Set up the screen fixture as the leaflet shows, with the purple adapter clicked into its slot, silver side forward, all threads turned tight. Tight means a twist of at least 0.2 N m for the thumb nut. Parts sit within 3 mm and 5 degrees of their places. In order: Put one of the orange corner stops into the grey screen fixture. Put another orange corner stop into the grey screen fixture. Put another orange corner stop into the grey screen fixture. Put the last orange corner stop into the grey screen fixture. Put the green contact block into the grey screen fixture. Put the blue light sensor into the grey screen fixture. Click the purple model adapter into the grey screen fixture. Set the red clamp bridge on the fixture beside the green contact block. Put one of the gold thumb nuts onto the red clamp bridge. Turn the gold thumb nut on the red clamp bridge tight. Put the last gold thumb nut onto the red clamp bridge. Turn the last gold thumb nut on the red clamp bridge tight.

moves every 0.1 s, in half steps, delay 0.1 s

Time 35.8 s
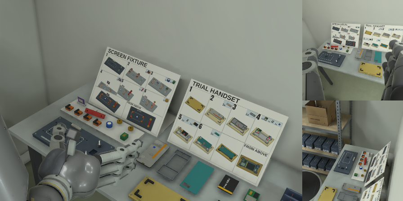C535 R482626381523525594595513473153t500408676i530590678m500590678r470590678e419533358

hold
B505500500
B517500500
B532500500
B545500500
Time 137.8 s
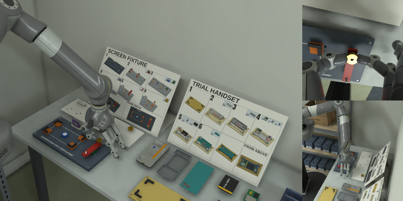C535 R467730494500600500586500449018t500477657i530596676m500518660r470599675e390599498

R498498500500594500500e475530505
R498498500500594500500
R498498500500588500500
R498500500500578500500
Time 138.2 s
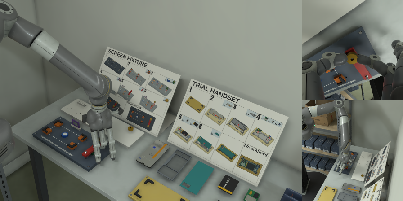C535 R467730493500600500523500403018t500477657i530595676m500518660r470599675e385606499

R500498500500546500500
hold
hold
R500498500500500498500
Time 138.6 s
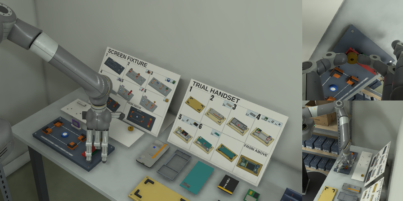C535 R467730493500600500502500400018t500477657i530595676m500518660r470599675e384608499

hold
R500498500502496500500t500506498m500490496
R500498500502492500500t500499500m500499500
R500498500500474500500t500498500m500501500e500498500
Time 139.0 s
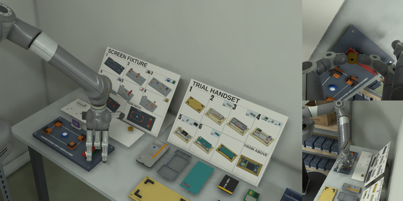C535 R467730493500600500505500400020t500476658i530595676m500519660r470599675e384607499

R500500500500448500500t500497499m500502499
R500500500500426500500t500497499m500503499
R502500500500410500500t500497500m500503500
R502500500500400500500m500502500e521474496
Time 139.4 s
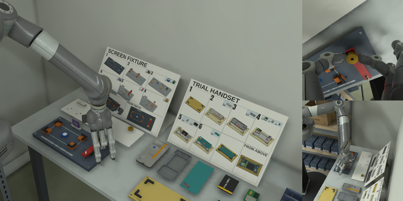C535 R467730493500600500555500416027t500473657i530595676m500523660r470599675e387603498

R500500500498398500500t500499500i500507497m500502500r500506497e528466493
R500500498498400500500i500517491r500514491e543446488
R502498502500398500500t500501500i500518489r500518488
R502498500500398500500i500515490r500516488
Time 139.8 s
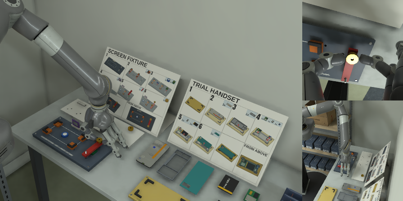C535 R467730494501600500598500480029t500472657i530609669m500524660r470611668e395593496

R498500502500400500500i500513490r500512491
R498500502498398500500i500510492r500507494
R500500500498396500500i500507494r500504496
R500498500500394502500r500502498e535472484
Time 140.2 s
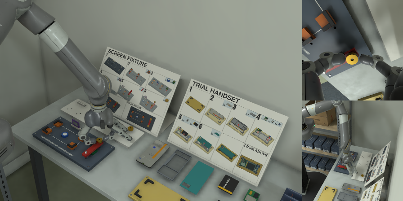C535 R467731494501600500583499556029t500473657i530622659m500525660r470623658e403586493

R500498500500394502500
R498500502500394500500i500501499r500501499
R498500500500394500500
R500500500500398500500e539474479
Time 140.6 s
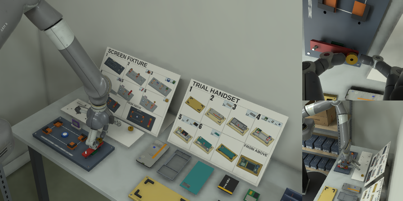C535 R467730494500600500515500599029t500473657i530624657m500525660r470624657e412579488

R500500500500406500500
R498500500498422500500
R500498500500458500500
R500500500500488500500
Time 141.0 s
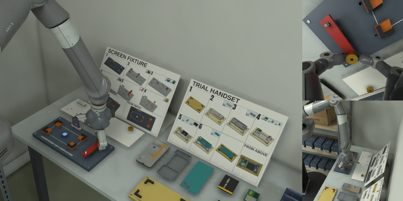C535 R467730494500600500462500592029t500473657i530624657m500525660r470624657e418576485

hold
hold
R500498500500504500500t500505500m500495500
R500498500500506500500
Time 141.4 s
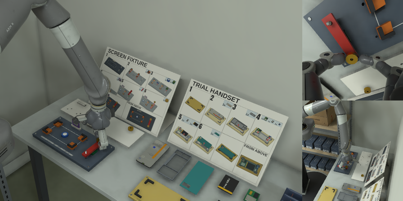C535 R467730494500600500461500592027t500474658i530624657m500524660r470624657e418575485

R500500500500508500500t500499500m500495500
R500500500500514500500t500499500m500499500
R500500500500532500500t500504498i500497503m500493497r500497503
R500500500500554500500t500510496i500493506m500487493r500494505e475516516
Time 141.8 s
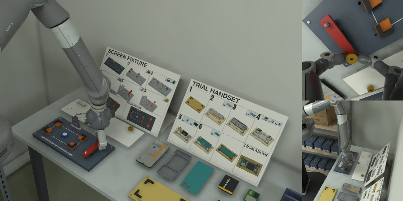C535 R467730494500600500474500597023t500474658i530624657m500520660r470624657e417576485

R500500500500574500500t500512494i500493506m500482490r500493506
R500500500500588500500i500492506m500484491r500492506
R500500500500594500500t500512495i500492506m500483491r500492506e461526521
R500498500500594500500i500492506r500492506
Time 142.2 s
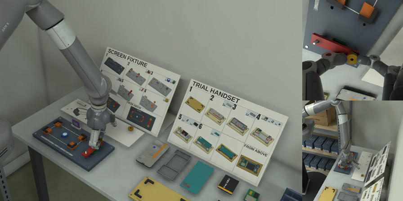C535 R467730494500600500537500593018t500477657i530614665m500518659r470615665e409581490

R500498500500594500500i500492505r500492505e462528519
R500500500500594500500i500492505r500492505
R500500500500594498500i500492505m500482491r500492505
R500500498500594498500i500492504r500492505e465528514
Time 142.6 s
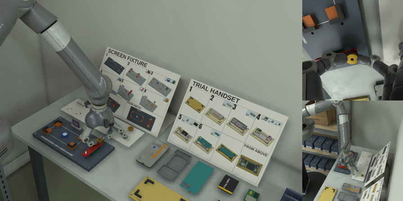C535 R467730494500600500590500544018t500477657i530605672m500519659r470605671e401587494

R500500498500594500500r500492504
R500500498500594500500
R500500498500594500500i500495502r500496502e474528509
R500500498500594500500r500497501
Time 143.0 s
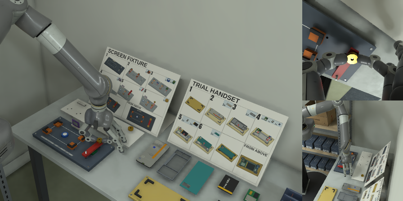C535 R467730494500600500596500473018t500477657i530598675m500519659r470597675e395594496

R500500500500594500500e470530509
R500500498500594500500
R498500498500594500500
R498500500500592498500
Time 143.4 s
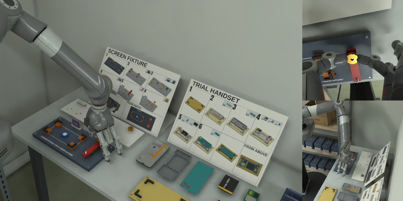C535 R467730493500600500554500416018t500477657i530595676m500519659r470594676e390600498

R498500500500588498500e479528504
R498498500502578500500
R498500500500546500500
R500500500500516500500
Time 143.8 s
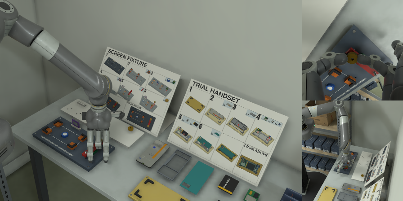C535 R467730493500600500503500400018t500478657i530595676m500519659r470595676e386604499

hold
hold
R500498498500492500500t500505498m500490496
R500498500500484500500t500500501m500499500
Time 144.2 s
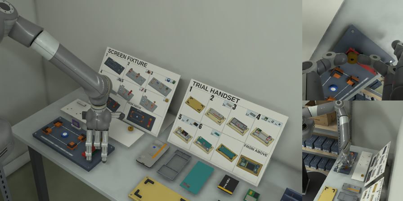C535 R467730493500600500504500400019t500477658i530595676m500519660r470595676e386604498

R500500500500462500500t500499500m500501500e506494499
R500500500500436500500t500498499m500502499
R500500500500416500500t500496499m500503499
R500502498500404500500e536454490
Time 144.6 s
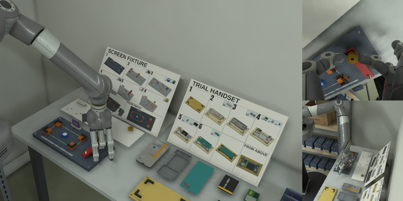C535 R467730493500600500547500412025t500474658i530595676m500522660r470595676e389601498

R502500500500400500500t500497500m500502500
R502498500500398500500t500499500i500509496m500502500r500509496
R500498502500398500500i500517491r500519490
R500500502500398500500i500517490r500520488
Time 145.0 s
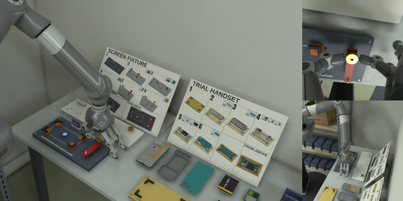C535 R467730494500600500596500471029t500472657i530603672m500524660r470604672e397591495

R502500500500398500500i500516489r500516489
R500498500500396500500t500501501i500514490r500512491
R498498502500394500500i500510492r500508493
R498500502498394500500i500506495r500505496
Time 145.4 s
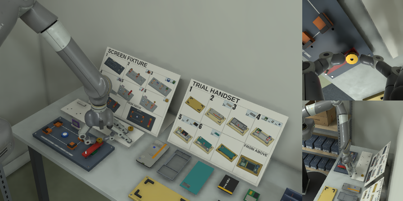C535 R467730494500600501587499549029t500473658i530622660m500525660r470623659e406583491

R500500500498394500500r500502498e536476482
R500500500500394500500r500504496
R500500500500394500500r500503497
R500498500500394500500r500503497
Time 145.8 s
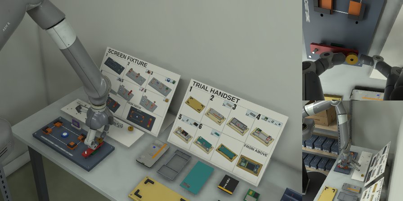C535 R467731494500600500524500597029t500473658i530625657m500525660r470622659e415577486

R500498500498402500500r500504496e537480476
R498500500498414500500
R498500502500444500500
R500500500500478502500
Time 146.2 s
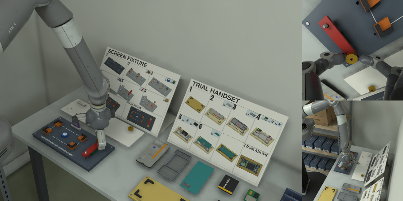C535 R467730494501600500462500592029t500473658i530625657m500525660r470622659e423573481

hold
hold
R500500500500504500500t500502500m500499501r500503498
R500500498500506500500t500501500m500496501e493502505
